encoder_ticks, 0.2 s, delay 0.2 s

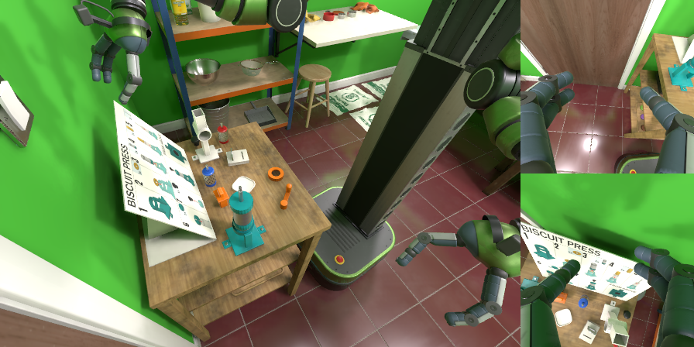R joints 11 35 80 41 -100 61, 754 -265 400, 57 -1 -82, 26 -95 19, 67, tips 0 -43 146, 12 41 147, -12 41 147. L joints 51 -14 105 64 -102 19, 437 354 243, 81 -9 -57, -11 -99 0, 82, tips 0 50 146, 12 -49 147, -12 -49 147. Torso joints 817. Base. Camera 743 302 662, -36 -55 -76, -85 53 1
2174,2442,2953,2511,916,2741,67,0,-43,146,12,41,147,-12,41,147,2630,1888,3238,2771,886,2261,82,0,50,146,12,-49,147,-12,-49,147,817,0,0,2048

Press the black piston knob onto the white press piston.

2331,2407,2913,2553,860,2509,67,0,-43,146,12,41,147,-12,41,147,2629,1888,3238,2771,886,2262,82,0,50,146,12,-49,147,-12,-49,147,817,0,0,2048
